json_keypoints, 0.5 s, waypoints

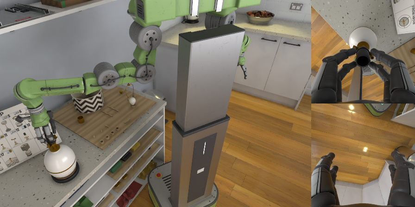R 232 -542 939, 0 0 -100, 71 71 0, 126, tips 18 -74 147, 18 74 147, -18 74 147, -18 -74 147. L 72 700 1035, 0 0 -100, 98 -17 0, 31, tips 19 24 146, 18 -23 146, -18 -23 147, -18 23 147. Base. Camera -762 535 1734, 72 -32 -61, -42 -90 -3
{"right": {"points": [232.7, -542.0, 1059.1, 180.8, -593.3, 939.0, 284.1, -490.0, 939.1], "thumb": [18.4, -73.8, 146.7], "index": [18.4, 73.7, 146.7], "middle": [-18.4, 73.7, 146.7], "ring": [-18.4, -73.7, 146.7]}, "left": {"points": [72.0, 700.4, 1154.8, 97.3, 695.7, 1034.8, 46.6, 704.6, 1034.8], "thumb": [19.0, 24.0, 146.4], "index": [18.4, -23.4, 146.5], "middle": [-18.4, -22.9, 146.6], "ring": [-18.4, 23.3, 146.7]}, "base": [0.0, 0.0, 0.000]}

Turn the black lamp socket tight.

{"right": {"points": [232.6, -542.1, 1059.0, 180.8, -593.3, 938.9, 284.0, -490.0, 939.1], "index": [18.4, 73.6, 146.7], "middle": [-18.4, 73.6, 146.7], "ring": [-18.4, -73.6, 146.7]}, "left": {"points": [72.0, 700.4, 1153.8, 98.5, 704.0, 1033.8, 45.5, 696.0, 1033.8], "thumb": [18.0, 25.0, 146.4], "index": [18.4, -24.4, 146.5], "middle": [-18.4, -24.5, 146.4], "ring": [-18.4, 24.5, 146.6]}}
